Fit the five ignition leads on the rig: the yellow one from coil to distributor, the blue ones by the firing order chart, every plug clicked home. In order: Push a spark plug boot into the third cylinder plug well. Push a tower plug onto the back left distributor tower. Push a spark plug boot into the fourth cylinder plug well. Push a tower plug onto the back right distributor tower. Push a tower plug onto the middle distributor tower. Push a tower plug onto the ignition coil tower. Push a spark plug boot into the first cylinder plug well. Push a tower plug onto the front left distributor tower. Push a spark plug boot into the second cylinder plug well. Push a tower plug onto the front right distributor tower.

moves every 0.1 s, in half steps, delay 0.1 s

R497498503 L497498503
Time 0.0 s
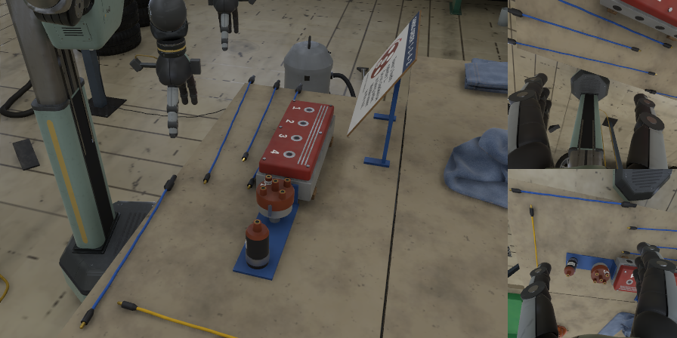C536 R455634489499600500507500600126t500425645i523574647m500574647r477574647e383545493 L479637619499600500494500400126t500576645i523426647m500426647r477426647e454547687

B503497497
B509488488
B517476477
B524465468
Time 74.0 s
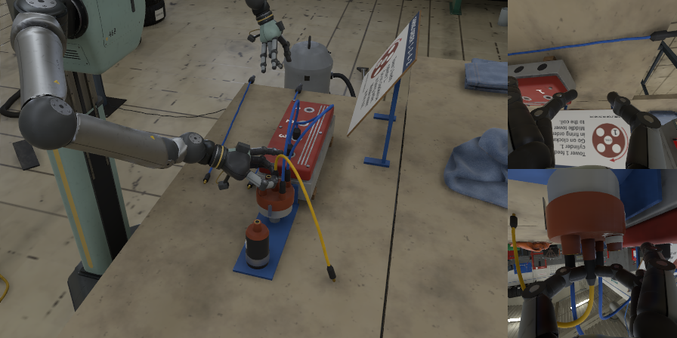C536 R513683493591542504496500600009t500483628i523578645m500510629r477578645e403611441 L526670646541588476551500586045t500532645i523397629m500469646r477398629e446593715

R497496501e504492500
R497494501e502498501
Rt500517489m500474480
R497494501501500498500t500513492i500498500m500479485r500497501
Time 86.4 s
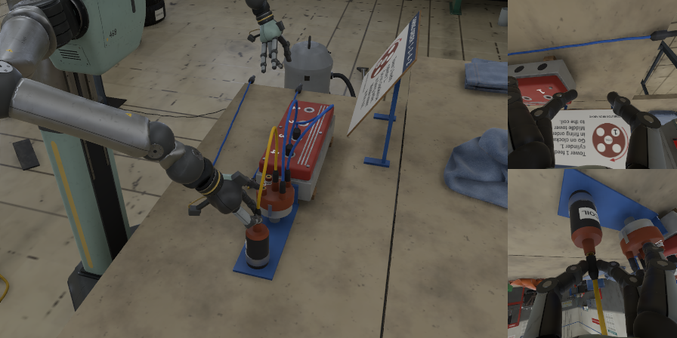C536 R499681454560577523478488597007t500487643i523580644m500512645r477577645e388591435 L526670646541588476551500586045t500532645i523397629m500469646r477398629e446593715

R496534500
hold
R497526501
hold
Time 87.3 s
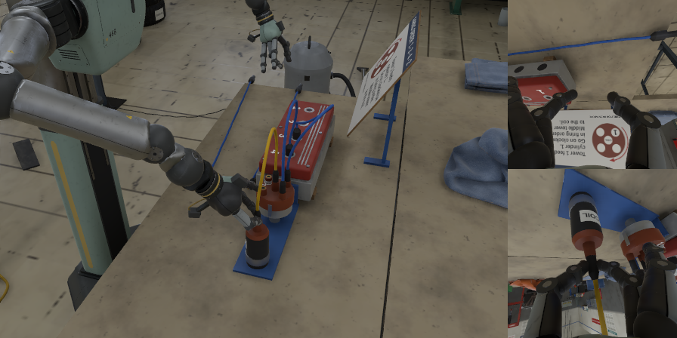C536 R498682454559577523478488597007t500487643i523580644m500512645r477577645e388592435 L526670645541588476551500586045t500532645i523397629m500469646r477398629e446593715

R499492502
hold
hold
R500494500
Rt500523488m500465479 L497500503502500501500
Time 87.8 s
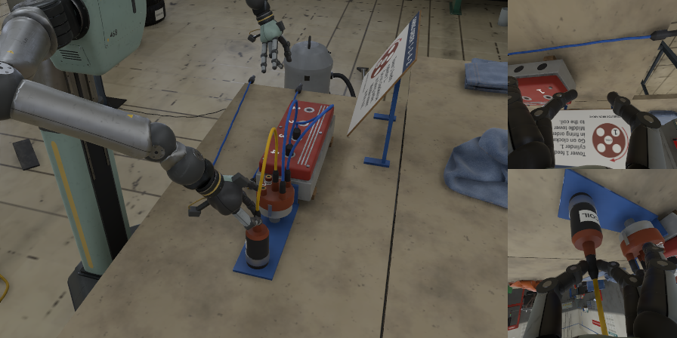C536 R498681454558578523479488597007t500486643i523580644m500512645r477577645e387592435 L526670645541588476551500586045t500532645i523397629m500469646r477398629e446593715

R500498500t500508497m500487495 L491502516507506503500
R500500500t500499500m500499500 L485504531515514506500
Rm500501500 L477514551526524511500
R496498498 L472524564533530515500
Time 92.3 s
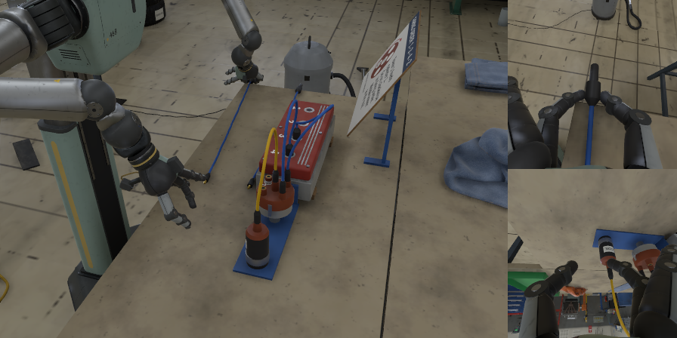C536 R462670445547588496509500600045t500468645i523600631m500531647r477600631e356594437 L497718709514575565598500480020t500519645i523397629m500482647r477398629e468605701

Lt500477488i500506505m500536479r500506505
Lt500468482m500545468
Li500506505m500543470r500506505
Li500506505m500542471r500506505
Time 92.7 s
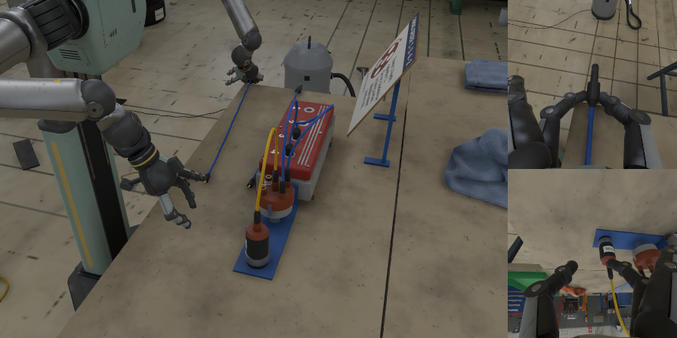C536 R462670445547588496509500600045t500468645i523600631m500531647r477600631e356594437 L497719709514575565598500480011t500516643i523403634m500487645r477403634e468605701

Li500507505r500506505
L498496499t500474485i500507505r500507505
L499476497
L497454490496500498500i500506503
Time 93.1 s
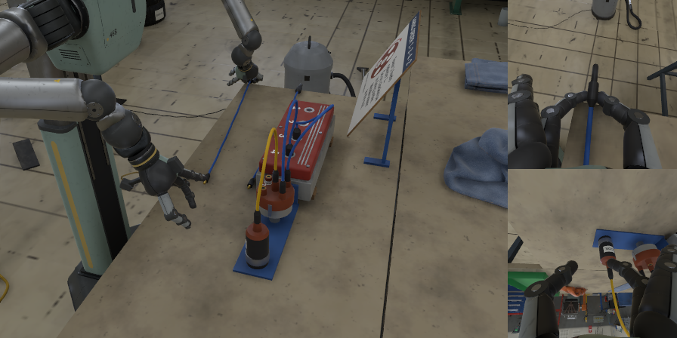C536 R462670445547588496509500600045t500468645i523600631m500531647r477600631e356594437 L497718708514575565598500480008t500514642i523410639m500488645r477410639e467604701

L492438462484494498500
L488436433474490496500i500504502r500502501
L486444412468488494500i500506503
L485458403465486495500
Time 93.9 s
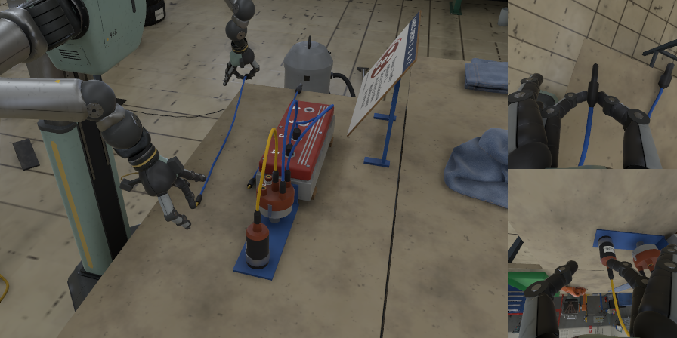C536 R462670445547588496509500600045t500468645i523600631m500531647r477600631e356594437 L492698672513595530599487499008t500514642i523422645m500488645r477415643e457596709

L495474394463488496500
L505470396463488496500
L518466402464486494500r500503501
L528464405464486494500
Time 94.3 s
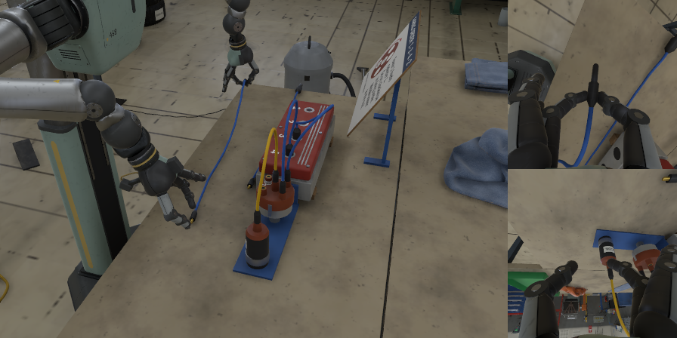C536 R462670445547588496509500600045t500468645i523600631m500531647r477600631e355594437 L492693652515599509598484511008t500514642i523422645m500488645r477416642e457596709

L539462410464488494500r500504502
L549460416462488493500r500504502
L559460423462488493500e507490499
L567458430464486494500e509490495
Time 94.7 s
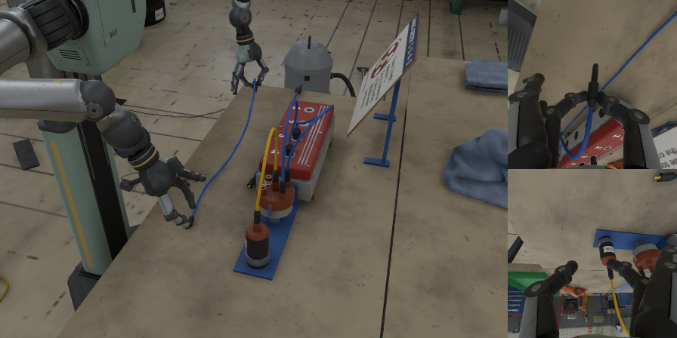C536 R462670445547588496509500600045t500468645i523600631m500531647r477600631e355594437 L504684630521596481595485527008t500514642i523422645m500488645r477421645e459594708

L571456436464486494500e509494495
L575458438464488494500
L576460440464488492500
L574460439463486491500
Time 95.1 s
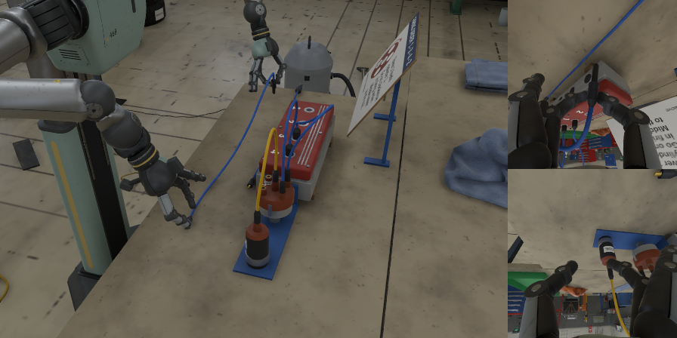C536 R462670445547588496509500600045t500468645i523600631m500531647r477600631e355594437 L518676617526588461592489538008t500514642i523422645m500488645r477422645e461593707

L573462437462486493500
L573466437464486492500
L571478436468488494500
L566490438472490495500e539512468
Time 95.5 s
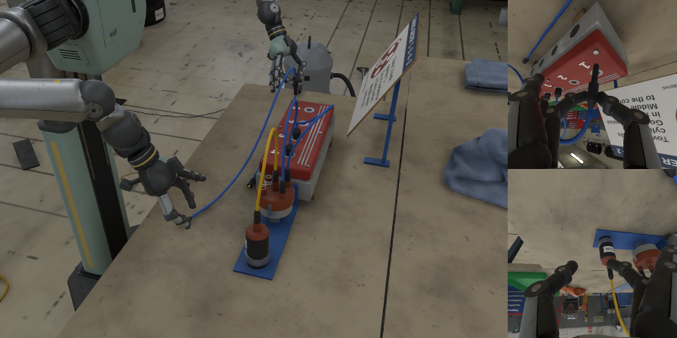C536 R462670445547588496509500600045t500468645i523600631m500531647r477600631e355594437 L535668602536574443587496549008t500514642i523422645m500488645r477422645e466594703

L546506456483494495500e534510470
L521516474493496497500e524508477
L506514491
L498504499
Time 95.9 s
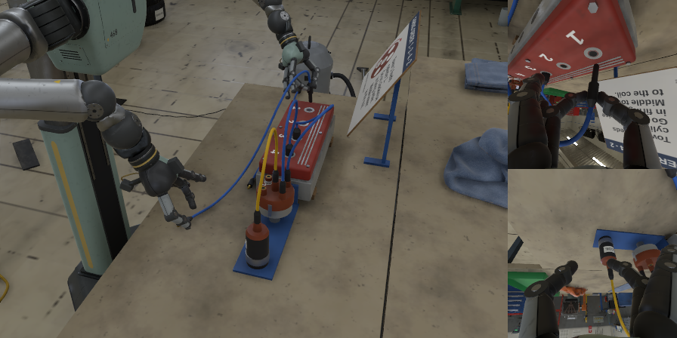C536 R462670445547588496509500600045t500468645i523600631m500531647r477600631e355594437 L544669593539567437585500553008t500514642i523422645m500488645r477422645e473596697

hold
hold
hold
hold
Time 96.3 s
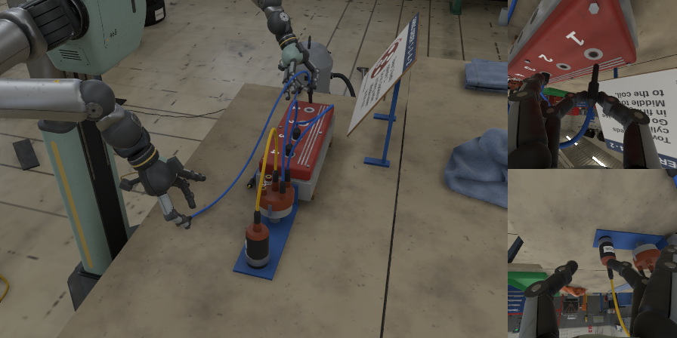C536 R462670445547588496509500600045t500468645i523600631m500531647r477600631e355594437 L544670593540567437585500553008t500514642i523422645m500488645r477422645e473597697

hold
L498498504
hold
hold
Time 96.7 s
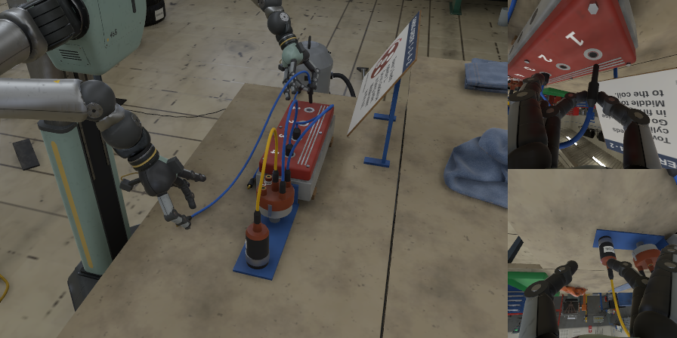C536 R462670445547588496509500600045t500468645i523600631m500531647r477600631e355594437 L544670594540567437585500553008t500514642i523422645m500488645r477422645e473597697

L497498501
hold
L497500501
L499506497498500506500
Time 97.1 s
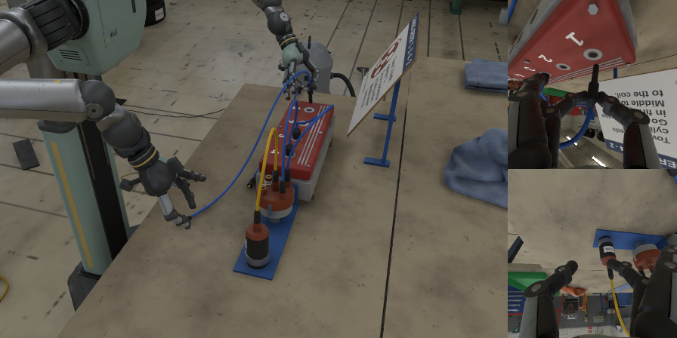C536 R462670445547588496509500600045t500468645i523600631m500531647r477600631e355594437 L544670594540567437585500553008t500514642i523422645m500488645r477422645e473597697

L498514495496500509500
L500518496496500509500
L500520496497500507500
L499518497
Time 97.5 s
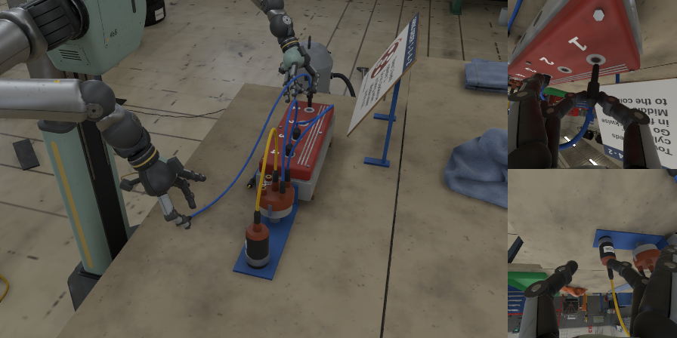C536 R462670445547588496509500600045t500468645i523600631m500531647r477600631e355594437 L544674592535568436584506553009t500514642i523422645m500487645r477422645e475598695

L496514500499500502500
L497510503t500474486m500542469
L497510501
hold
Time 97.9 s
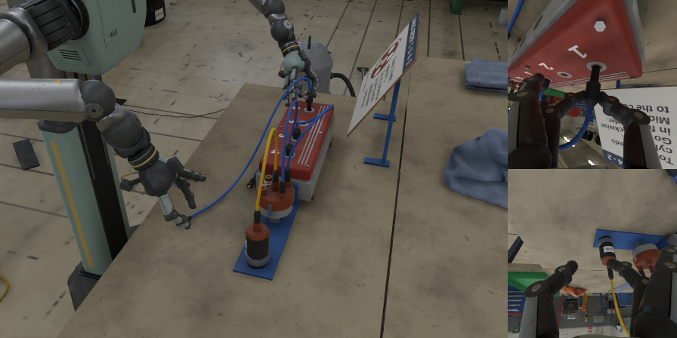C536 R462670445547588496509500600045t500468645i523600631m500531647r477600631e355594437 L544677592535568436584507553010t500514643i523422645m500486645r477422645e475599695

L499502502
hold
hold
L498498499
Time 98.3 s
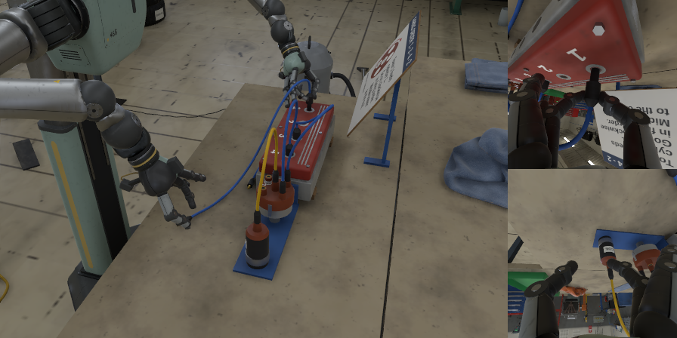C536 R462670445547588496509500600045t500468645i523600631m500531647r477600631e355594437 L544677592535568436584507553012t500515643i523422645m500486646r477422645e475599695

L498506499
L497512501
L497518501
L497524501
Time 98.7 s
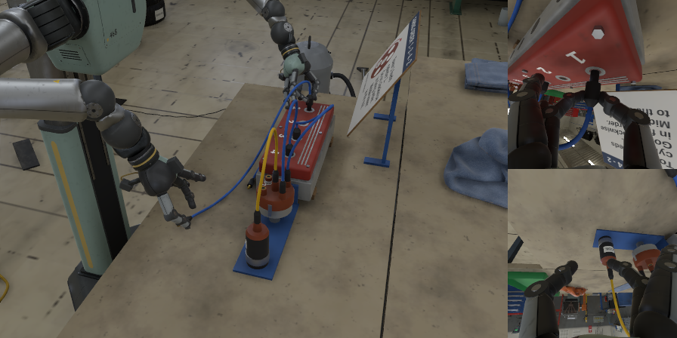C536 R462670445547588496509500600045t500468645i523600631m500531647r477600631e355594437 L544679592535568435584507553013t500515643i523422645m500485646r477422645e475600694

L497530501
L497530503
L494536504
L495542502t500471484m500545469
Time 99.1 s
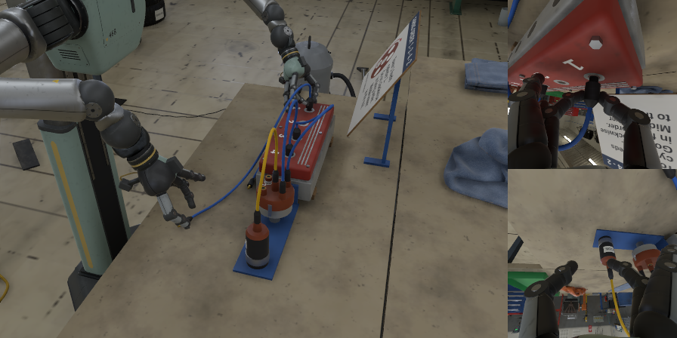C536 R461670445547588496509500600045t500468645i523600631m500531647r477600631e355594437 L544682592536567435584507553014t500516643i523422645m500484646r477422645e476601694

L496534500
L495530502
L495530502503500503500
hold
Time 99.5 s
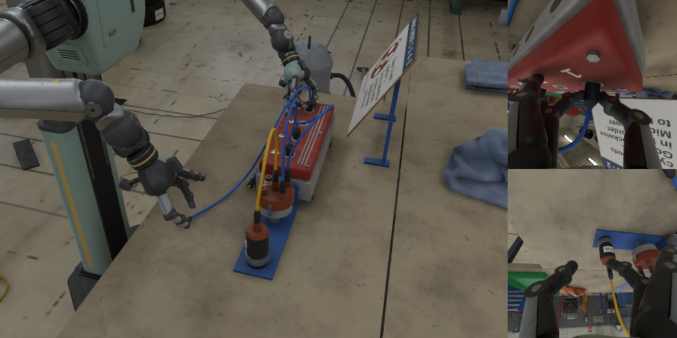C536 R461670445547588496509500600045t500468645i523600631m500531647r477600631e356594437 L544684592536567434584507553015t500515643i523422645m500483646r477422645e476603693

hold
hold
L495520502
L497508503
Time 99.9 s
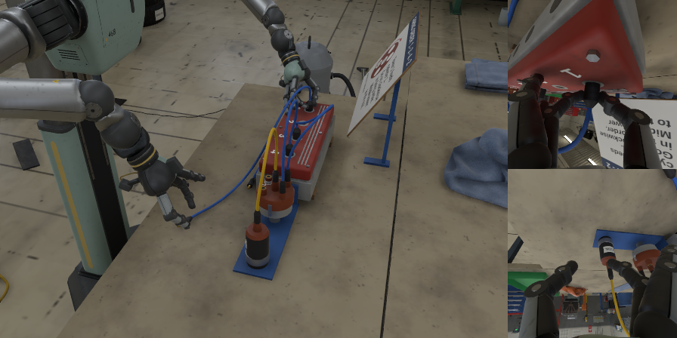C536 R461670445547588496509500600045t500468645i523600631m500531647r477600631e356594437 L544684592535567435584507553015t500515643i523422645m500483646r477422645e477603693

L498500504
L498494504
L499494502
L501494503
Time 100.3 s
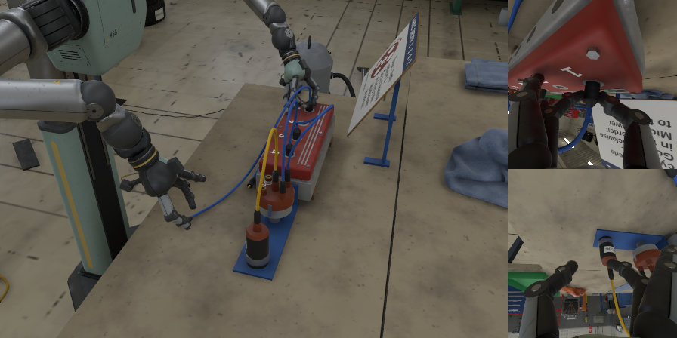C536 R462670445547588496509500600045t500468645i523600631m500531647r477600631e355594437 L544684592534569436584508553015t500515643i523422645m500483646r477422645e476602693

hold
hold
L499498502t500478489m500537479
L499500502t500492497m500514495
Lt500501500m500500501
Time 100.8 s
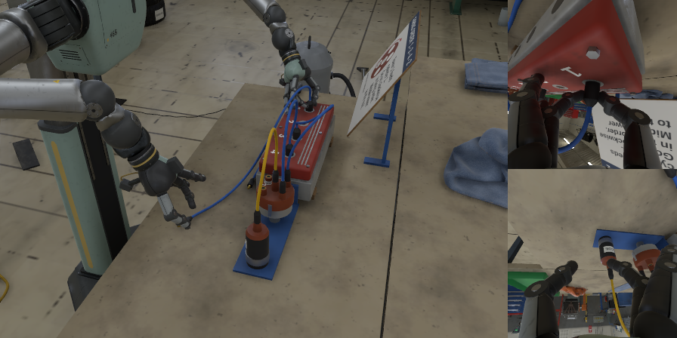C536 R462670445547588496509500600045t500468645i523600631m500531647r477600631e355594437 L544684592534568436584508553015t500516643i523422645m500483646r477422645e476602693

L498498504m500500499
L488482513t500501500m500500499
L476466523t500501500m500501499e479478524
L462464519501498503500t500502500m500499500
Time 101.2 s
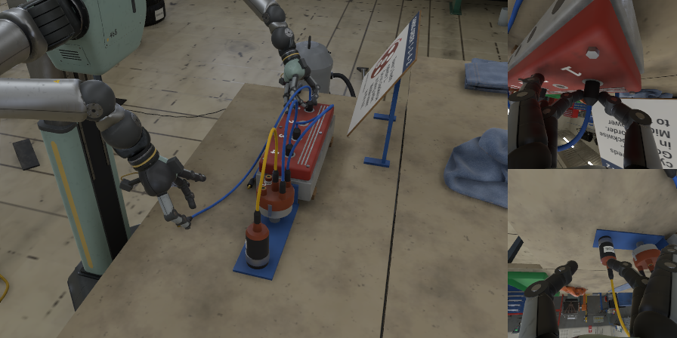C536 R462670445547588496509500600045t500468645i523600631m500531647r477600631e355594437 L544682593535568436584508553020t500518644i523422645m500480647r477422645e475602694

L456472508500496504500t500507500i500492496m500494500r500492496
L468486500500496504500t500511501i500486492m500490500r500486492
Lt500510501i500481488m500492500r500486492
Lt500508501i500484489r500487491
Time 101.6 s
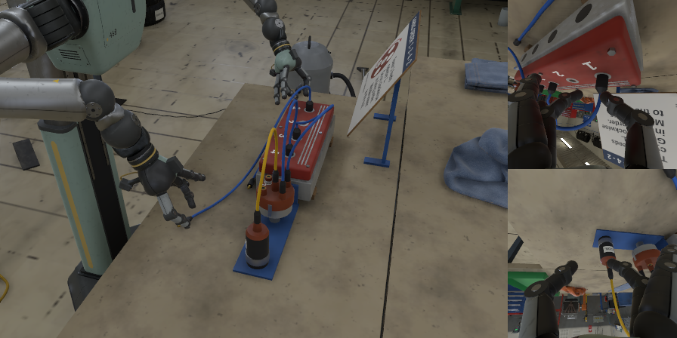C536 R461670445547588496509500600045t500468645i523600631m500531647r477600631e355594437 L536677596535569437583509555029t500523644i523416642m500476646r477416642e471598699

Li500488491r500488491
Lm500499500
Lt500508503m500493502r500494495
Lt500522505m500479504
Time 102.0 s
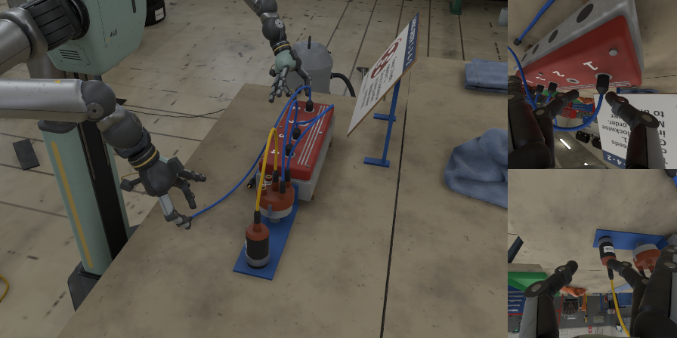C536 R462670445547588496509500600045t500468645i523600631m500531647r477600631e355594437 L537677595534569437583509556041t500530645i523399631m500471647r477400631e471598699

Lt500536502i500499499m500464502
Lt500536499i500499499m500462498r500499499
Lt500530496i500499499m500473496
Lt500518496
